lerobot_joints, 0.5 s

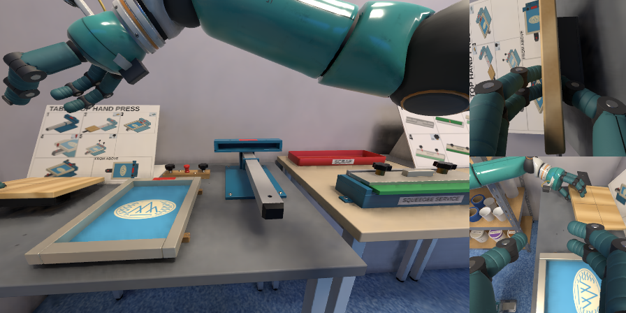R joints 86 17 -47 82 -90 59 -111, 447 240 1087, -6 83 -55, 100 6 -1, 45, tips 0 -32 145, 12 30 146, -12 30 146. L joints 19 54 12 60 123 -55 -83, 554 534 891, 84 -48 -26, -23 14 -96, 8, tips 0 15 144, 12 -11 146, -12 -9 145. Torso joints 473. Base. Camera 202 -5 1070, 96 -5 -29, -5 -100 0
{"right_j1.pos": 85.9, "right_j2.pos": 16.8, "right_j3.pos": -46.9, "right_j4.pos": 81.8, "right_j5.pos": -90.1, "right_j6.pos": 58.9, "right_j7.pos": -111.3, "right_grip.pos": 35, "right_thumb_x.pos": 0.0, "right_thumb_y.pos": -31.9, "right_thumb_z.pos": 145.3, "right_index_x.pos": 11.5, "right_index_y.pos": 30.0, "right_index_z.pos": 146.5, "right_middle_x.pos": -11.5, "right_middle_y.pos": 30.0, "right_middle_z.pos": 146.5, "left_j1.pos": 19.0, "left_j2.pos": 53.9, "left_j3.pos": 11.6, "left_j4.pos": 59.7, "left_j5.pos": 122.6, "left_j6.pos": -55.4, "left_j7.pos": -83.0, "left_grip.pos": 6, "left_thumb_x.pos": 0.0, "left_thumb_y.pos": 14.9, "left_thumb_z.pos": 144.1, "left_index_x.pos": 11.5, "left_index_y.pos": -11.0, "left_index_z.pos": 146.1, "left_middle_x.pos": -11.5, "left_middle_y.pos": -9.1, "left_middle_z.pos": 145.2, "t1.pos": 472.8, "forward.pos": 0.0, "left.pos": 0.0, "turn_left.pos": 0.0}

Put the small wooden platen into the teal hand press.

{"right_j1.pos": 86.0, "right_j2.pos": 17.0, "right_j3.pos": -46.8, "right_j4.pos": 82.2, "right_j5.pos": -90.2, "right_j6.pos": 58.9, "right_j7.pos": -111.0, "right_grip.pos": 36, "right_thumb_x.pos": 0.0, "right_thumb_y.pos": -31.1, "right_thumb_z.pos": 145.4, "right_index_x.pos": 11.5, "right_index_y.pos": 31.0, "right_index_z.pos": 146.5, "right_middle_x.pos": -11.5, "right_middle_y.pos": 31.0, "right_middle_z.pos": 146.5, "left_j1.pos": 7.3, "left_j2.pos": 48.6, "left_j3.pos": 21.2, "left_j4.pos": 79.8, "left_j5.pos": 125.7, "left_j6.pos": -40.4, "left_j7.pos": -79.6, "left_grip.pos": 0, "left_thumb_x.pos": 0.0, "left_thumb_y.pos": -10.6, "left_thumb_z.pos": 130.4, "left_index_x.pos": 11.5, "left_index_y.pos": 13.8, "left_index_z.pos": 133.1, "left_middle_x.pos": -11.5, "left_middle_y.pos": 13.4, "left_middle_z.pos": 133.0, "t1.pos": 472.2, "forward.pos": -0.2, "left.pos": 0.0, "turn_left.pos": 0.0}
